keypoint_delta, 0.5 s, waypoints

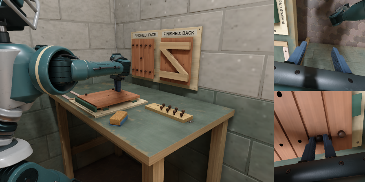R -131 304 1188, 0 100 -1, -65 0 76, 20. L -509 245 1009, 0 100 1, -83 0 -55, 61. Base. Camera 361, 0 26 97, 100 1 0

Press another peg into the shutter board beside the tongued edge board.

R514481487508499491492499510 L500500500 B500500500
